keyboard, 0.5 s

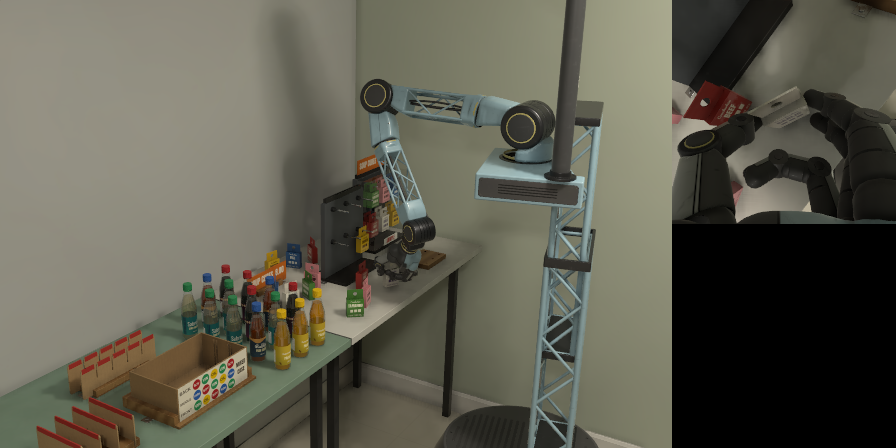R 196 1042 2593, -26 77 58, 96 29 4, 57, tips 0 -37 176, 30 31 178, 0 44 178, -30 -25 119. Base. Camera 1901, 0 31 95, 100 0 0

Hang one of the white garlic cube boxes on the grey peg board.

> a19 r48 w53 q12 l1 x15
